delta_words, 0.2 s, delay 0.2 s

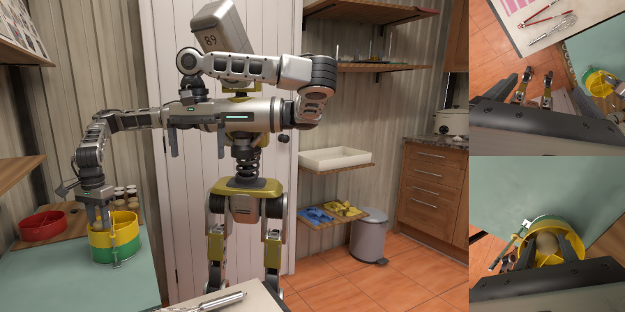R -424 377 731, 0 100 0, -93 0 37, 43. L -94 139 623, 0 100 0, -97 0 24, 110. Base. Camera 503, -1 23 97, 100 3 0

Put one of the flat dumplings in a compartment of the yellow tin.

R down 36 tipaway 0 close 1 L right 0 B500500500
